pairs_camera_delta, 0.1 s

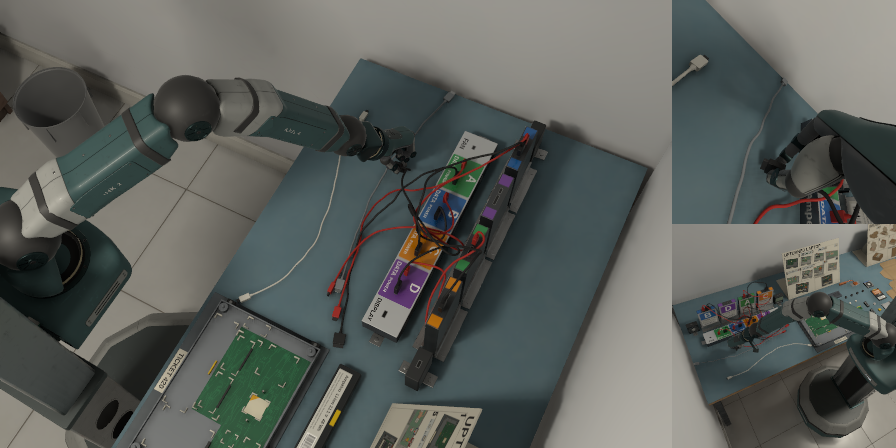R 136 -123 1616, 20 56 80, 76 -60 24, 0, tips 16 36 124, 16 55 125, 6 45 64. Base. Camera 1431, -7 -44 -89

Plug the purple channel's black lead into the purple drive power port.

position x=+1 y=+1 z=+1 rotation rx=+5.4 ry=+1.7 rz=+6.6 thumb thumb_x=+1 thumb_y=+6 thumb_z=-2 index index_x=+1 index_y=-6 index_z=-2 middle middle_x=+0 middle_y=+0 middle_z=+0 | base forward=+0 left=+0 turn_left=+0.0
